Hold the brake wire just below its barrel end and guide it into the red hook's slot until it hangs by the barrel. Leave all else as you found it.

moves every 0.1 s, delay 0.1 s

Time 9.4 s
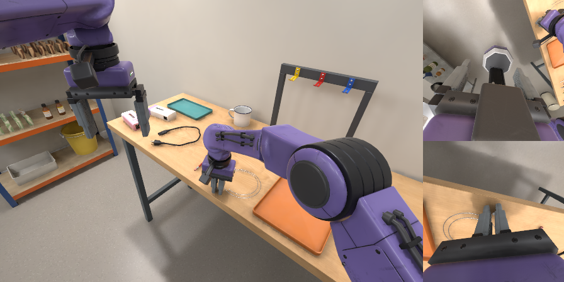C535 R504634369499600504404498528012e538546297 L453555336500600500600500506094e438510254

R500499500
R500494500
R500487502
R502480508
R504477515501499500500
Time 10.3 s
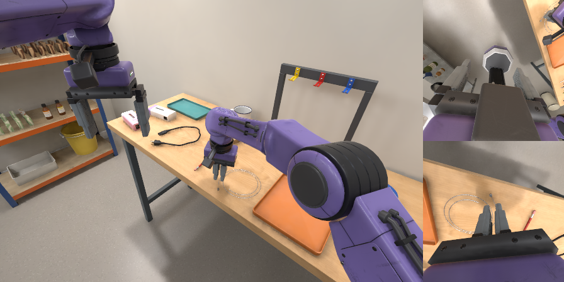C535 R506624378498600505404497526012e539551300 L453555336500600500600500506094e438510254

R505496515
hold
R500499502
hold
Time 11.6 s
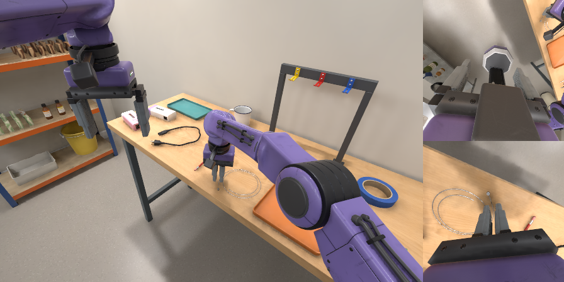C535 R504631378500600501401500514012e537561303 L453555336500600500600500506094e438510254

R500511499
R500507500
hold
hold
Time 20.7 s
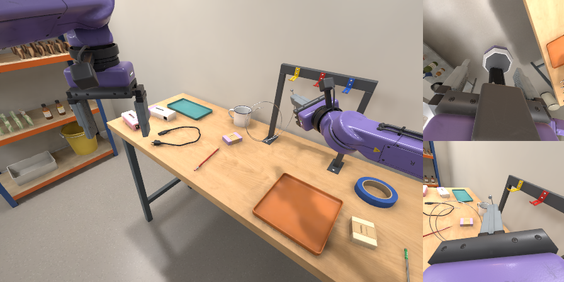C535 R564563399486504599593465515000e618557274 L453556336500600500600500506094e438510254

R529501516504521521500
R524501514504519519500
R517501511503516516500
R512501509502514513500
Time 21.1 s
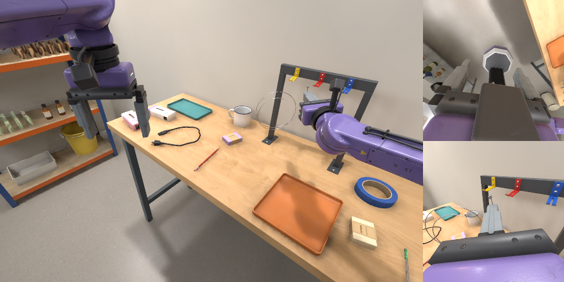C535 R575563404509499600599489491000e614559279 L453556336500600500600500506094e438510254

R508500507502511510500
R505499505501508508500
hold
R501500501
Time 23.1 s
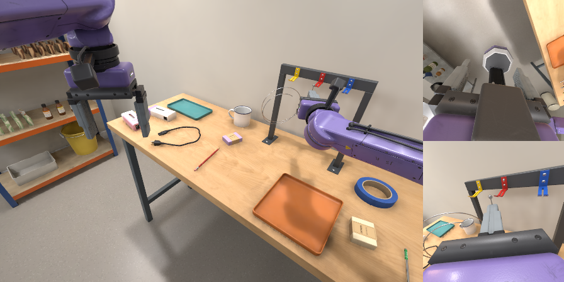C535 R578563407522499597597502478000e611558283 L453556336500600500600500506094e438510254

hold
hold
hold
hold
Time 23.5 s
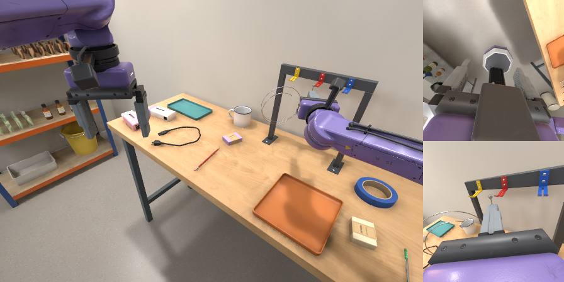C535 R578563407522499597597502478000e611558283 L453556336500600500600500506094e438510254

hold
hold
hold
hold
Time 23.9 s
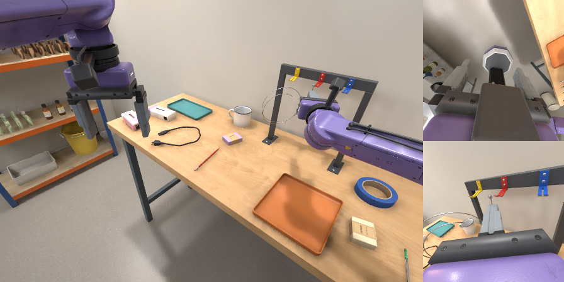C535 R578563407522499597597502478000e611558283 L453556336500600500600500506094e438510254

hold
hold
hold
hold
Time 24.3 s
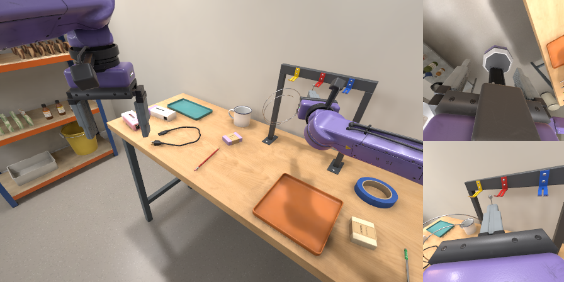C535 R578563407522499597597502478000e611558283 L453556336500600500600500506094e438510254

hold
hold
hold
hold
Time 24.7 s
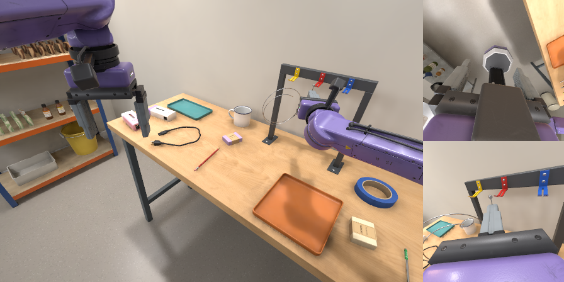C535 R578563407522499597597502478000e611558283 L453556336500600500600500506094e438510254

hold
hold
hold
hold
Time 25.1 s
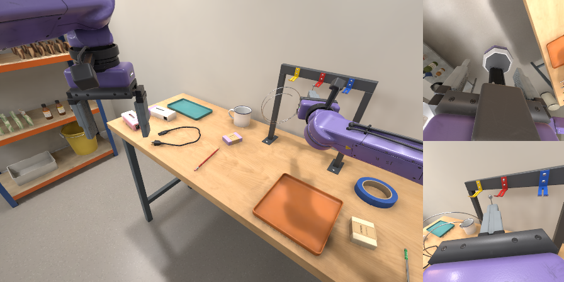C535 R578563407522499597597502478000e611558283 L453556336500600500600500506094e438510254

hold
hold
hold
hold
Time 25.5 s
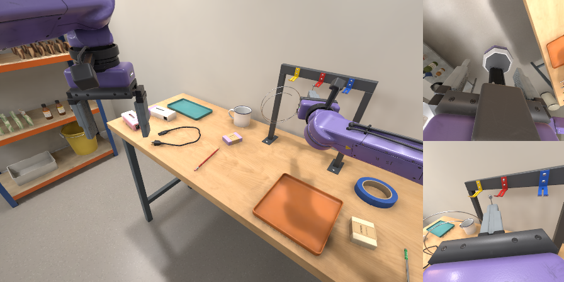C535 R578563407522499597597502478000e611558283 L453556336500600500600500506094e438510254

hold
hold
hold
hold
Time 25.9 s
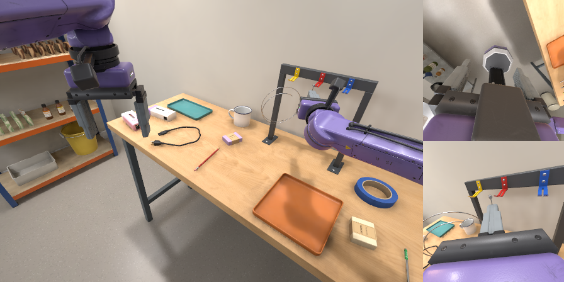C535 R578563407522499597597502478000e611558283 L453556336500600500600500506094e438510254

hold
hold
hold
hold
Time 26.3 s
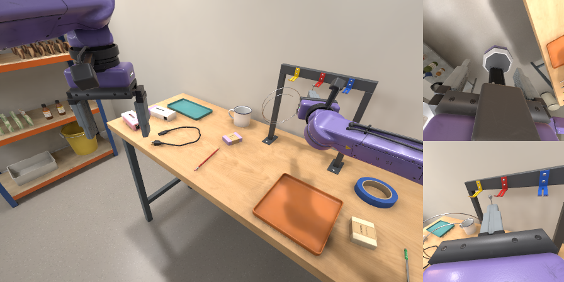C535 R578563407522499597597502478000e611558283 L453556336500600500600500506094e438510254

hold
R503499504500501499500
R506499509499501498500
R508500511
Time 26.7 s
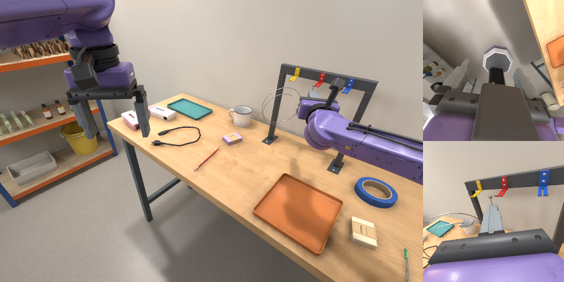C535 R578563407523499597597502477000e611558284 L453556336500600500600500506094e438510254

R508501510499500499500
R507501508
R507500507
R506501506
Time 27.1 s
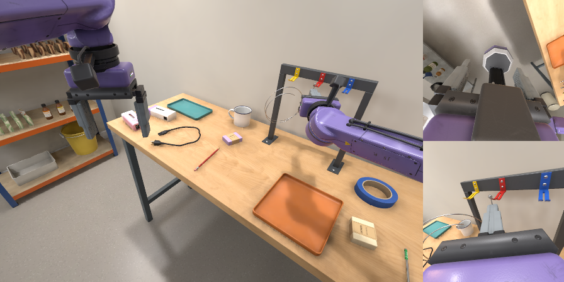C535 R581564411523500597597500477000e610558285 L453556336500600500600500506094e438510254

R505502506
R505503506
R504503506
R505503505
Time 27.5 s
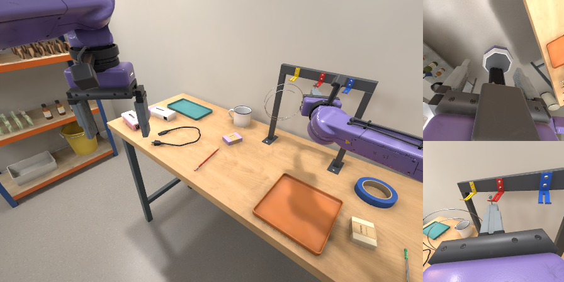C535 R583564413523500597597500477000e609559285 L453556336500600500600500506094e438510254

R504504504
R503504503
R502503502
hold
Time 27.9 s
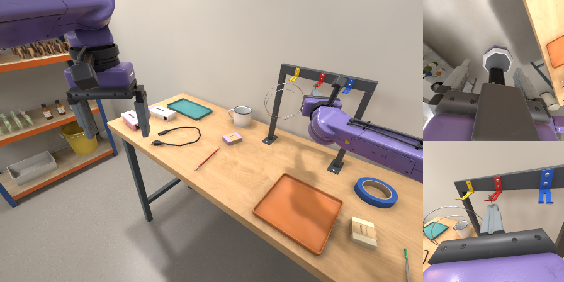C535 R584566415523500597597500477000e609559286 L453556336500600500600500506094e438510254

hold
hold
hold
hold
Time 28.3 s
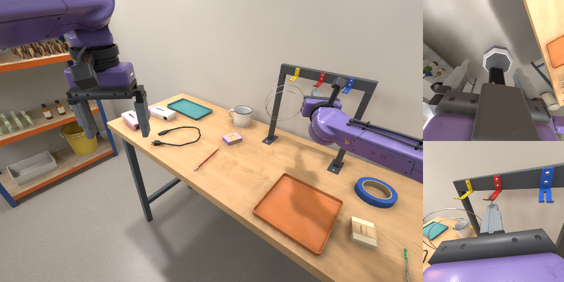C535 R584566415523500597597500477000e609559286 L453556336500600500600500506094e438510254

hold
hold
hold
hold
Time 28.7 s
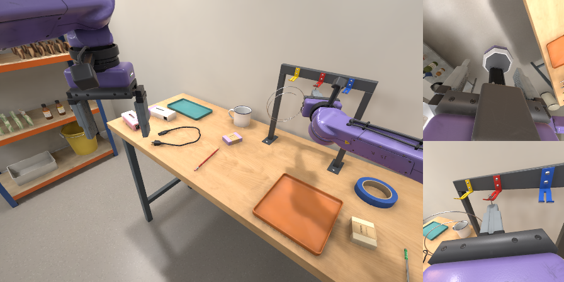C535 R584566415523500597597500477000e609559286 L453556336500600500600500506094e438510254

hold
hold
hold
hold
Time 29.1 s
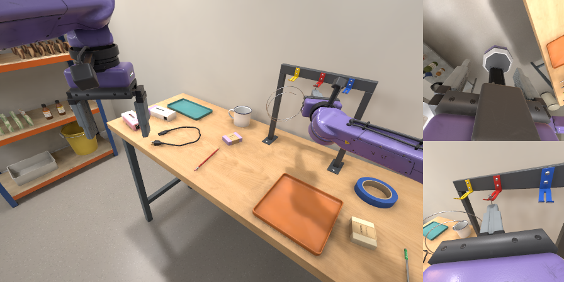C535 R584566415523500597597500477000e609559286 L453556336500600500600500506094e438510254

hold
hold
hold
hold
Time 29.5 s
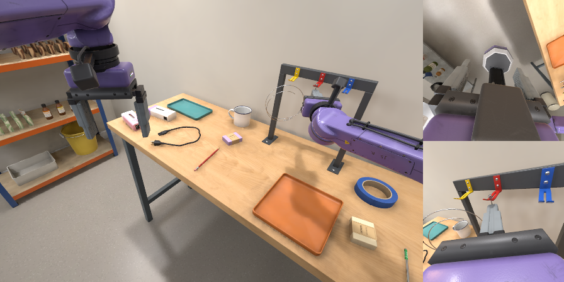C535 R584566415523500597597500477000e609559286 L453556336500600500600500506094e438510254

hold
hold
hold
hold
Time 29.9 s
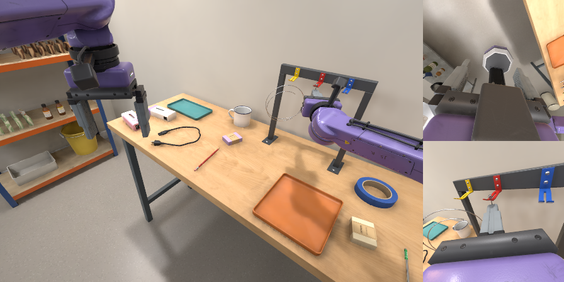C535 R584566415523500597597500477000e609559286 L453556336500600500600500506094e438510254

hold
hold
hold
hold
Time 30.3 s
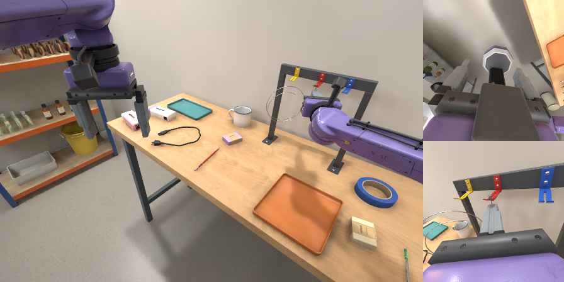C535 R584566415523500597597500477000e609559286 L453556336500600500600500506094e438510254

hold
hold
hold
hold
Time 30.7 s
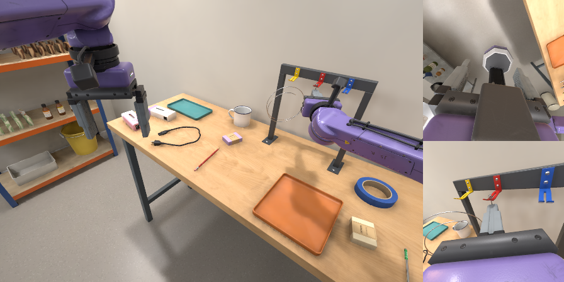C535 R584566415523500597597500477000e609559286 L453556336500600500600500506094e438510254

hold
hold
hold
hold
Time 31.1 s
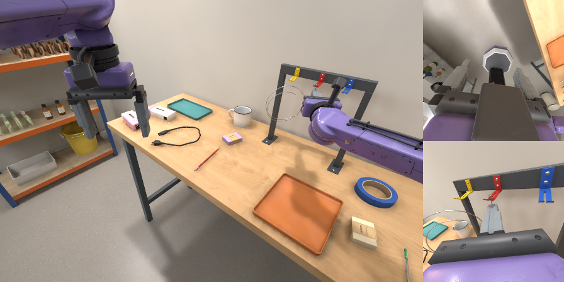C535 R584566415523500597597500477000e609559286 L453556336500600500600500506094e438510254

hold
hold
hold
hold
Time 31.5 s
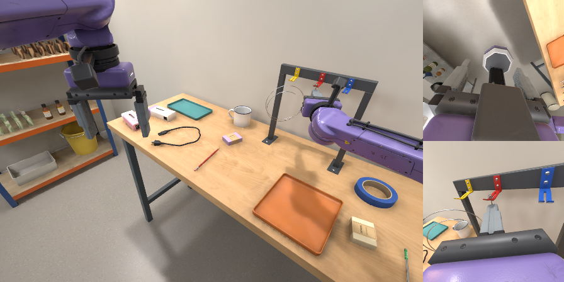C535 R584566415523500597597500477000e609559286 L453556336500600500600500506094e438510254

hold
hold
hold
hold
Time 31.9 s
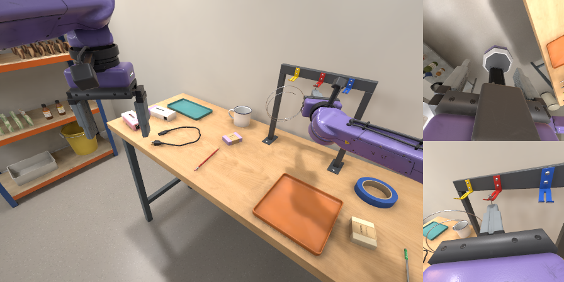C535 R584566415523500597597500477000e609559286 L453556336500600500600500506094e438510254

hold
hold
R500500500500500500525
hold
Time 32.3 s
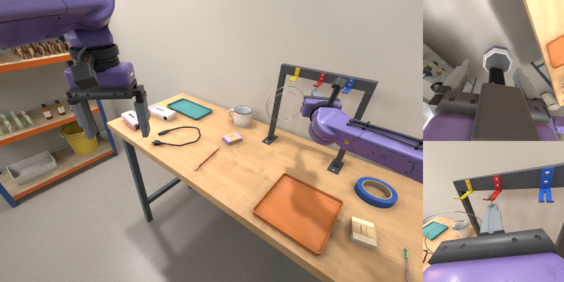C535 R584566415523500597597500477001e609559286 L453556336500600500600500506094e438510254

hold
hold
R499501500499500500510
R498501495
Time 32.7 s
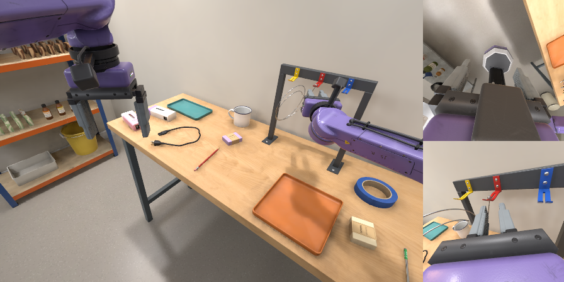C535 R584566415523500597597500477035e609559286 L453556336500600500600500506094e438510254

R496502488499499500520
R493501477
R492501468500500500520
R490499459
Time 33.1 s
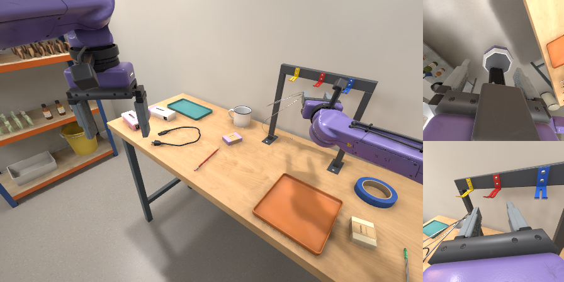C535 R583566409522501597597500478070e612559282 L453556336500600500600500506094e438510254

R490499454500500500519
R490499456500500500500
R491500463
R494500476
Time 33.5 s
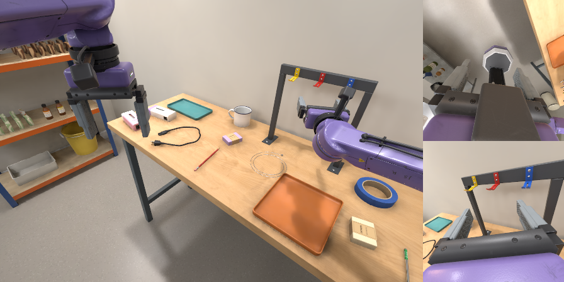C535 R580566395523500597597500477094e619560274 L453556336500600500600500506094e438510254

R497500487
hold
hold
R500499500
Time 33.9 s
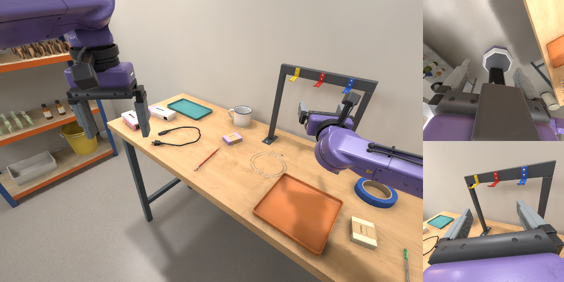C535 R579566390523500597597500477094e620560272 L453556336500600500600500506094e438510254

hold
R500501501499501502500
R501506503497505505500
R501512506495508510493
R501518509492512515500
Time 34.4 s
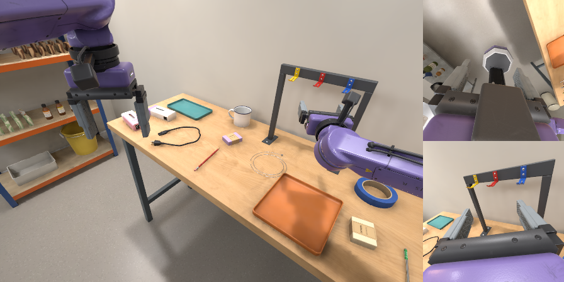C535 R579567391525503597597503474094e618559275 L453556336500600500600500506094e438510254

R500523510491515518488
R499527510489517521500
R497531509488519522491
R495532508487519523500
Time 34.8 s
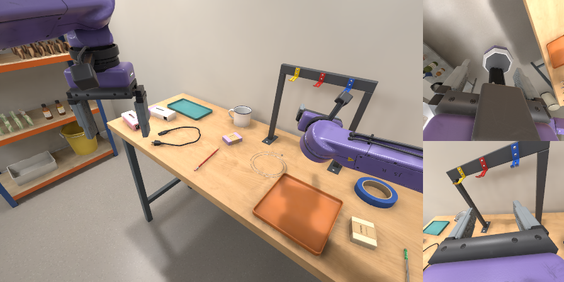C535 R579575394539520590588519457071e611556283 L453556336500600500600500506094e438510254

R493533506487519523490
R491534504488519523500
R488536502488519523489
R485535501488519523500
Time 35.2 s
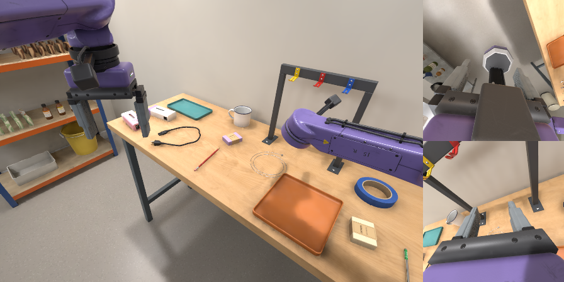C535 R577587397549545575569533435050e601556291 L453556336500600500600500506094e438510254

R484535500487519523491
R482534499487519523500
R480534497487519523493
R479534496488519524500
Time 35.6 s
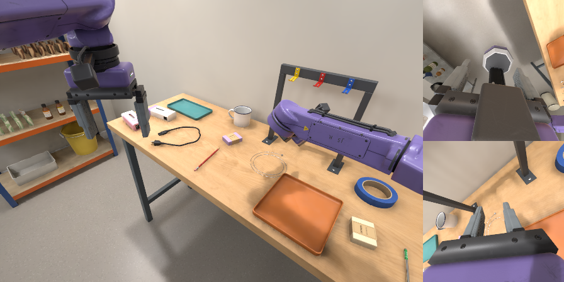C535 R571599397549568555542537417034e592559298 L453556336500600500600500506094e438510254

R477532495488519524494
R476531494488519523500
R474529493488518523500
R474527492488519523500
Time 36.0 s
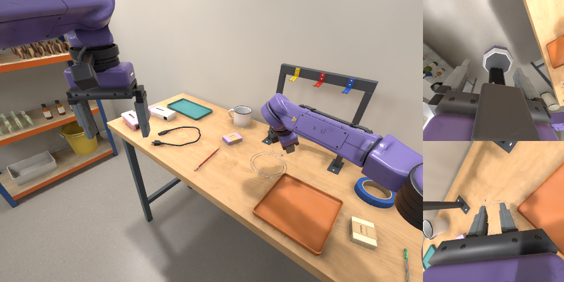C535 R563610395537587534512532406028e583564303 L453556336500600500600500506094e438510254

R474525491488518523500
R474522491488518522500
R475519491489517521500
R478515492491515518500
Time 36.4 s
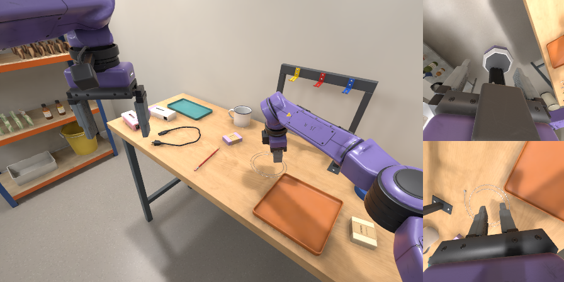C535 R555618392518597515484517403028e575569306 L453556336500600500600500506094e438510254

R482512493493512515500
R488510494495509511500
R492507496496506508500
R496504498
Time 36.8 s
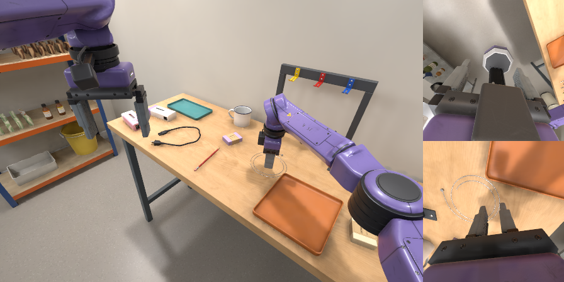C535 R549623390502600505468505405028e573572307 L453556336500600500600500506094e438510254

hold
hold
hold
R503507498499500500500
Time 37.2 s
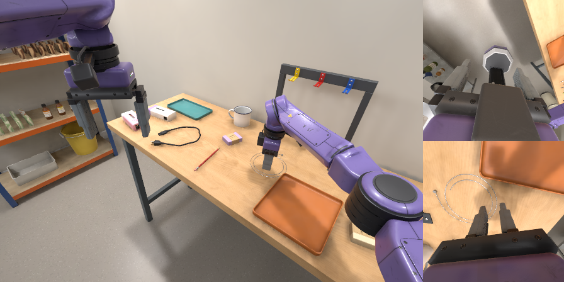C535 R548623389499600503467503406028e572573307 L453556336500600500600500506094e438510254

R505515497
R506521496498500500500
R504522497497500500500
R502520498
